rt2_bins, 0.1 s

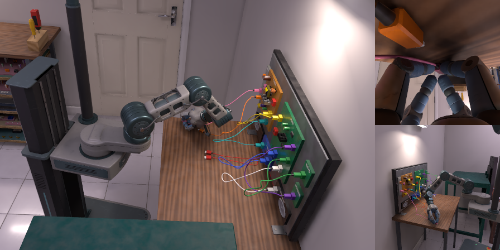R 372 424 25, -61 47 -64, -79 -27 55, 15, tips 0 -20 157, 20 0 157, 0 14 157, -15 0 158. Base. Camera 528 -918 1068, -9 78 -62, 98 18 9

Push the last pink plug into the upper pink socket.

0 128 128 129 128 128 128 186 128 126 128 129 128 129 128 128 128 128 128 128 128 128 128
